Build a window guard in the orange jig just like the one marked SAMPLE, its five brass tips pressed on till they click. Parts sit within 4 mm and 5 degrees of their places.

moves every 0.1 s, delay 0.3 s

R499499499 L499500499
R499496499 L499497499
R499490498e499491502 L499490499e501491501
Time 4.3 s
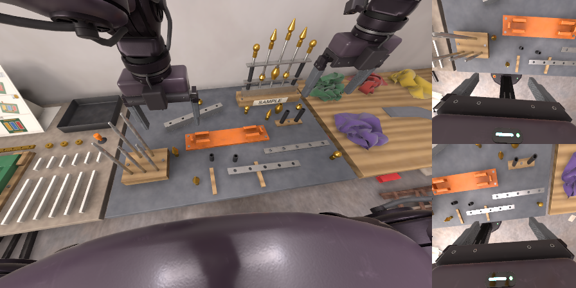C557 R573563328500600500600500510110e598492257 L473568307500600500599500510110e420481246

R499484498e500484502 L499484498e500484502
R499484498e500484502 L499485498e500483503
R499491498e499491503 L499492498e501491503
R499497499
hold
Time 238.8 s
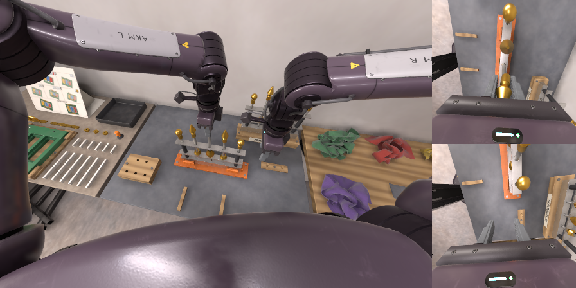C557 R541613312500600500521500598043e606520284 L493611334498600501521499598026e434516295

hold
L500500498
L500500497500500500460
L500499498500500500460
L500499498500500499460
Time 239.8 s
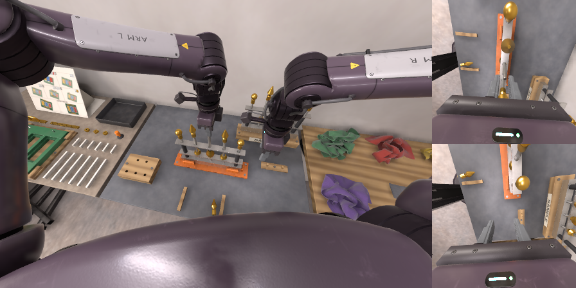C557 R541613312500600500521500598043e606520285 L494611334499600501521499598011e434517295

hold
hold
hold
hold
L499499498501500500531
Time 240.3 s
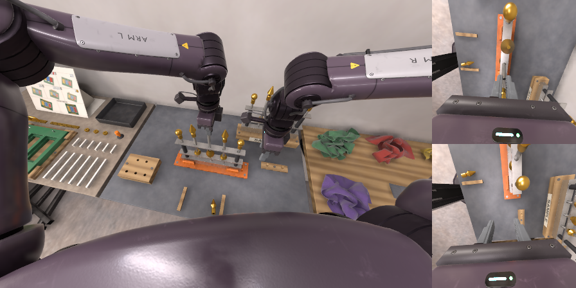C557 R541613312500600500521500598043e606520284 L494611334499600501521499598007e434517295

hold
L499499499500500500500
hold
hold
hold
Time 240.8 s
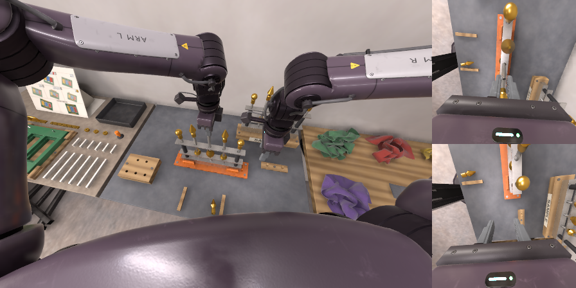C557 R541613312500600500521500598043e606520285 L494611334499600501521499598020e434517295

hold
L499492498
L499481498
L495473495500497500500
L489470489500492500500e490483488
L482486483500487500500e484485488
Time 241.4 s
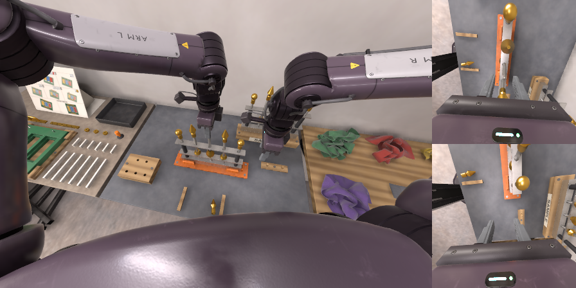C557 R541613312500600500521500598043e606520284 L494610334499600501521499598038e434516294

L477509479500483500500e477498494
L473524477500481500500e474511500
L473528477500481499500e471516500
L474528477500481499500
L475527476500481500500
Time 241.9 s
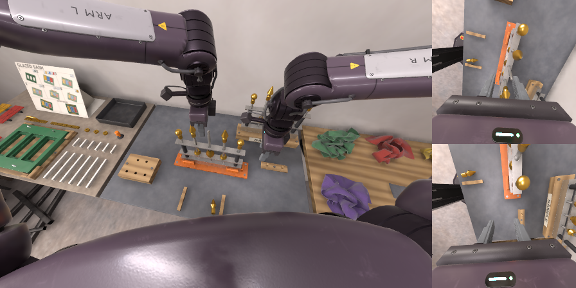C557 R541613312500600500521500598043e605520285 L487602328498600501503499600038e426510290

L477527476500481500500
L479527476500481500500
L483527477500481500500e480522500
L488527478500481500500
L494527478500481500500
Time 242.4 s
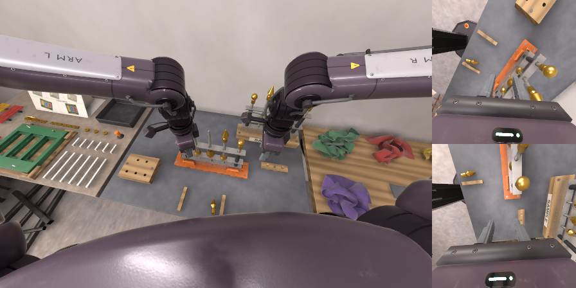C557 R541613312500600500521500598043e606520284 L473618316499600501467499594038e411518288

L499527478500481500500
L505527478500480500500
L511527479500480499500
L517527480500481499500
L521527480500481500500
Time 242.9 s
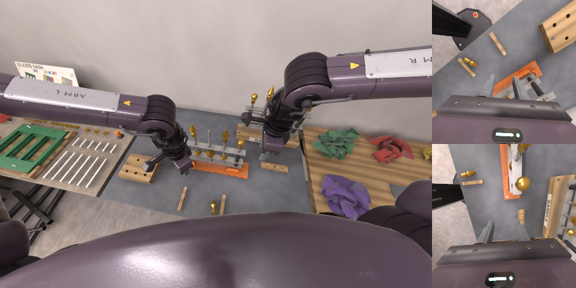C557 R541613312500600500521500598043e606520285 L468632305499600500438499578038e405530290

L524527480500481500500
L527527480500481500500
L528527480501481500500
L528527480501481499500
L526526480500481499500e531526506
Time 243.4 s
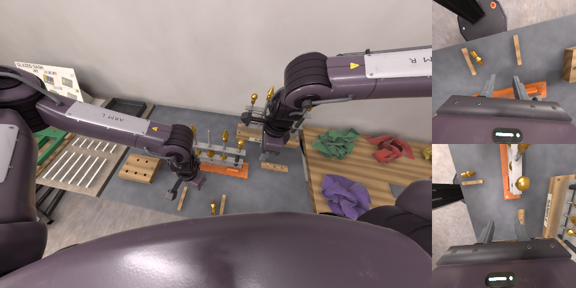C557 R541613312500600500521500598043e606520285 L476647294499600500414499550038e414543297

L525525481500482500500e529527504
L520521485500485500500e523524501
L514515489500489499500
L507507494501494499500
L502502497
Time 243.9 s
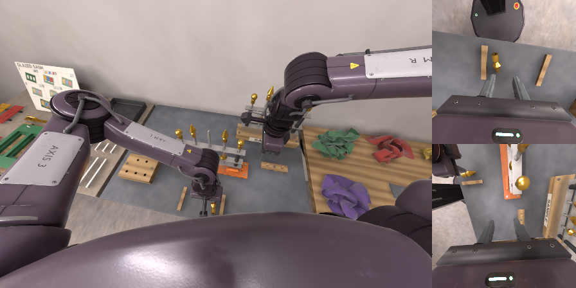C557 R541613312500600500521500598043e606520285 L492664283499600500401499513038e431559302

hold
hold
hold
hold
hold
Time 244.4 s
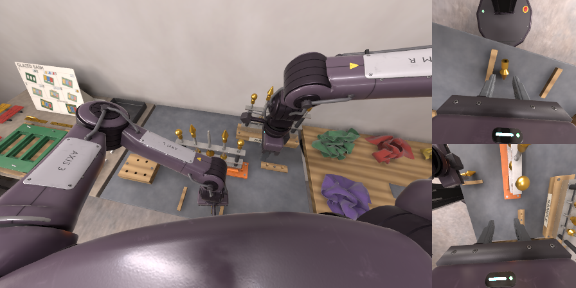C557 R541613312500600500521500598043e606520285 L497668280500600500400500502038e435564302

L499499500
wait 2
L499507500
L499514500
L499516499
L499514499
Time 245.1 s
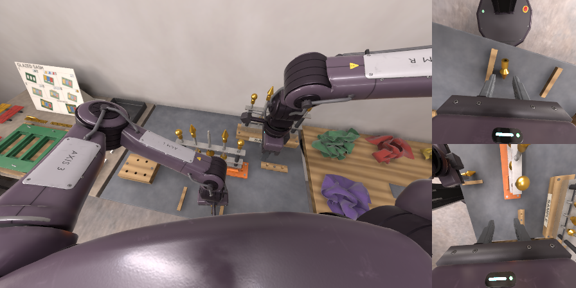C557 R541613312500600500521500598043e606520285 L496668280500600500400500503038e435564302

L499509498
hold
L499500499500500500500
L499499499
L499500499500500500497
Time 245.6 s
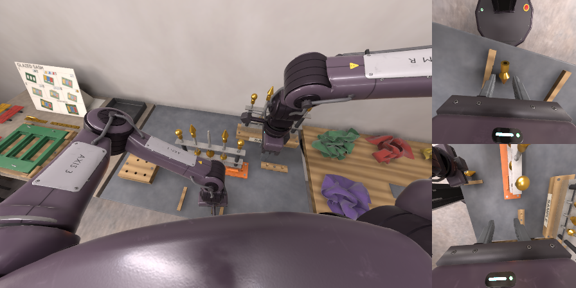C557 R541613312500600500521500598043e606520285 L496675280500600500400500503038e436568301

L499503499
L498507499500499500500
L498510499
L498511499
L499511499
L499511499
L499506499
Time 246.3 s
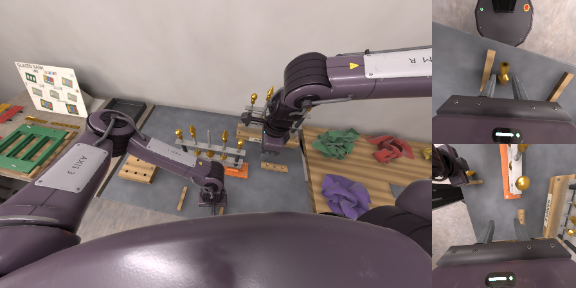C557 R541613312500600500521500598043e606520285 L496678281500600500400500502035e436570300

hold
hold
L500500499500500500465
hold
hold
L499499499
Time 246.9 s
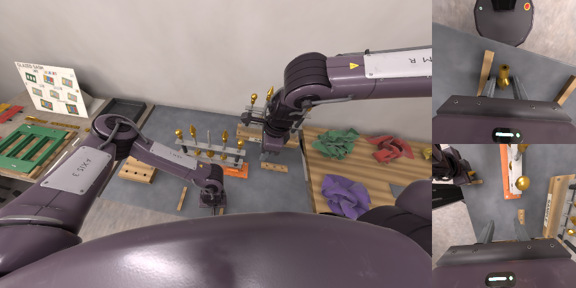C557 R541613312500600500521500598043e606520285 L496683281500600500400500502035e437573300

hold
hold
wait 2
L499489499
L498478500501501500500
L492473502502505500500
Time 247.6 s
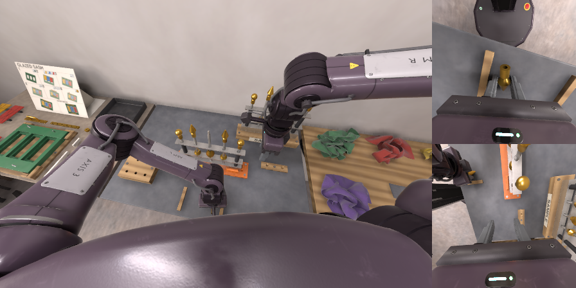C557 R541613312500600500521500598043e606520285 L496683281500600500400500502027e437573300

L484475504503510500500
L477484507505514499500e481476502
L472495508506516499500
L471499509507517499500
L472500509507518498500e467491492
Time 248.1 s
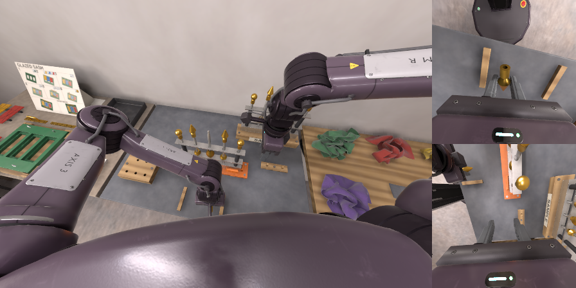C557 R541613312500600500521500598043e605520285 L493674282500600502400500507027e432565301

L472500509506518498500e455500485
L472499509506518498500e447505478
L473499509506518497500e446504472
L473500508506518496500e446501466
L473500508506518496500e449501460
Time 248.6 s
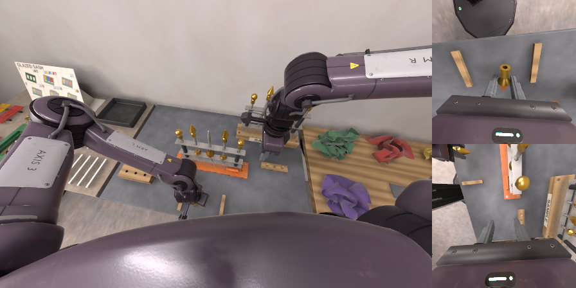C557 R541613312500600500521500598043e606520285 L479672287505599513408499538027e416559298

L473499508506519496500e453501455
L474499508505519496500e459502453
L474499508505519495500e466501453
L473499509505518495500e473501455
L474499508504518495500e479500460
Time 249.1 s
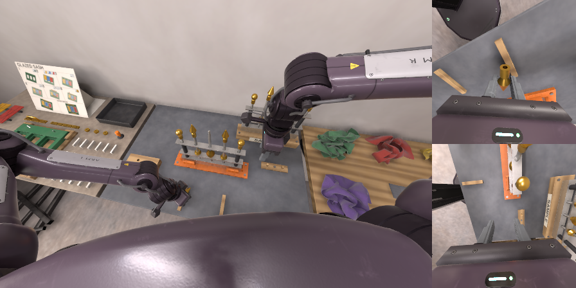C557 R541613312500600500521500598043e606521285 L463672293518596521428499569027e388561279

L474499507503519494500e485501465
L474501507503518494500e490499475
L479510505503515496500
L485519504502511497500
L493522502501506498500
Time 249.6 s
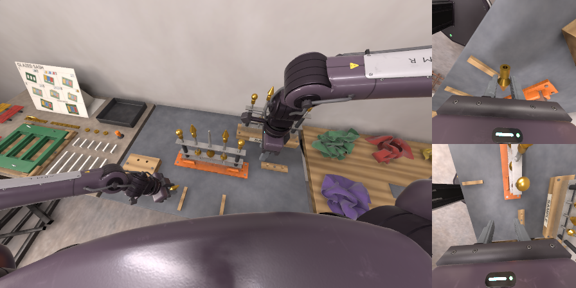C557 R541613312500600500521500598043e606520285 L449672298535592518456499590027e373561255

L499519500500502500520
L501511499
hold
hold
hold
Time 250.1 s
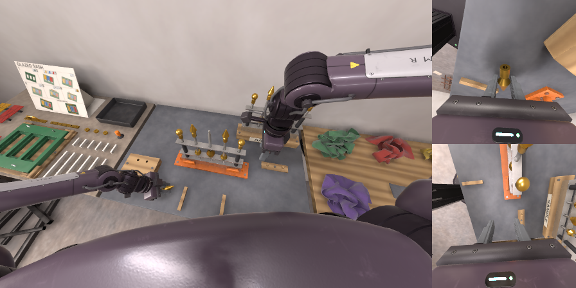C557 R541613312500600500521500598043e606520285 L442680300543589514472499596027e374563255

hold
hold
hold
L500499499
hold
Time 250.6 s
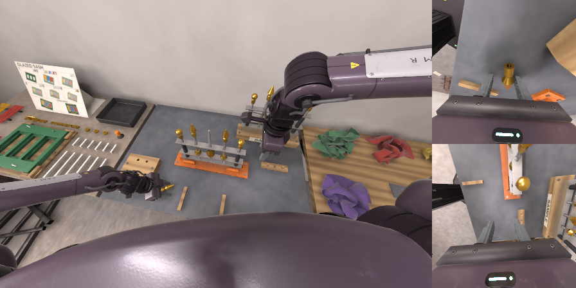C557 R541613312500600500521500598043e606520285 L442681301542590514472499596047e374564256

hold
hold
hold
hold
L501500499
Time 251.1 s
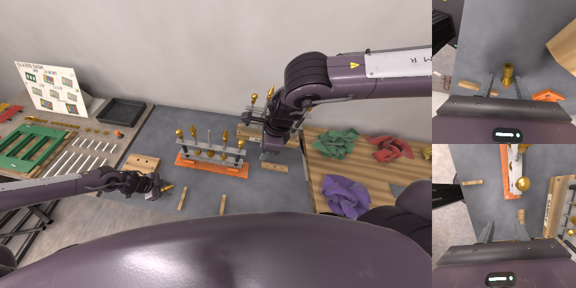C557 R541613312500600500521500598043e606520285 L442681300542590514472499596047e374564256

hold
hold
hold
L501489499
L501478499
L500467500
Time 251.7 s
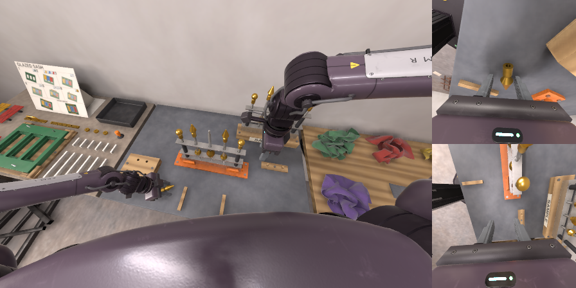C557 R541613312500600500521500598043e606520285 L442681300542590514472499596047e374564256

L501463499499500503500
L502476499497500509500
L503493501495500515500
L503502502494499517500
L503505502494499518500
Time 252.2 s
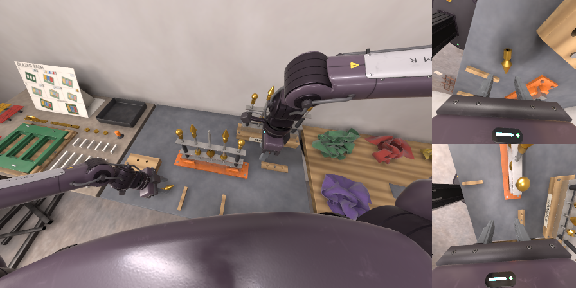C557 R541613312500600500521500598043e606520285 L442667301539591513471498596047e371559250

L503505501494499518500e526499548
L503503500494499518500
L502503499494499518500
L502503501495499518500
L502503501494500517500
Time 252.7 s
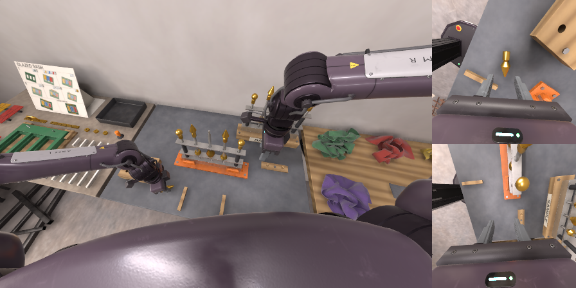C557 R541613312500600500521500598043e606520285 L443669301508600503470499595047e380558269

L503503500494500517500
L503503500494499518500e554502534
L502502500494499518500e558495531
L502501501494499518500e561496525
L502501500494499517500e563499519
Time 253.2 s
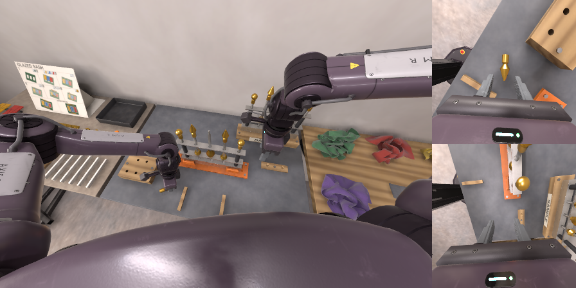C557 R541613312500600500521500598043e606520285 L445671302475596492470500595047e402562290

L503500500494500516500e560503512
L502500500494500515500e553509505
L502500500496500512500
L501500500498500508500
L500500499499500504500e516506499
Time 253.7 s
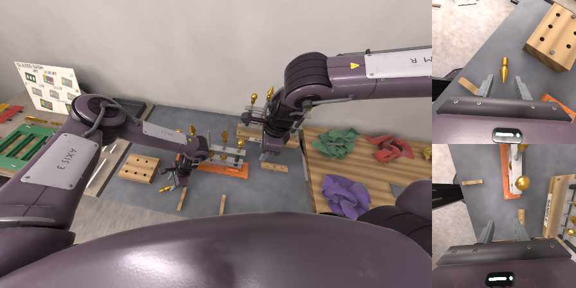C557 R541613312500600500521500598043e606520284 L446672303445581482468500595047e434560302

L498500499e507500500
hold
hold
hold
hold
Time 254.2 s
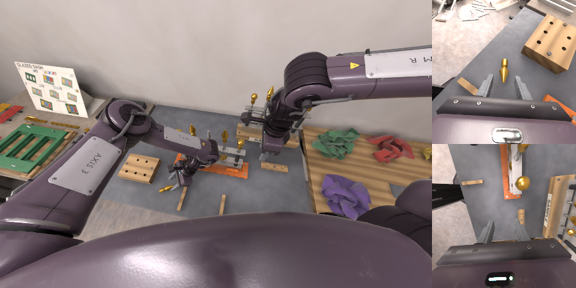C557 R541613312500600500521500598043e606520285 L446672303437574479468500595047e446564302

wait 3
L493505496e502501500
L487511495e503501500
L485514494e499503499
L486514494
L487514495
L489512495
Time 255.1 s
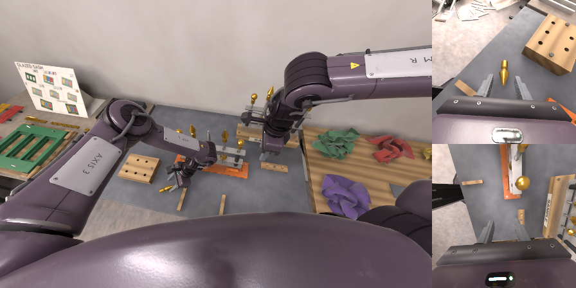C557 R541613312500600500521500598043e606520285 L443674302437574479468499595047e447564302

L494507497
hold
hold
L499499499500500500460
L499499499500500500460
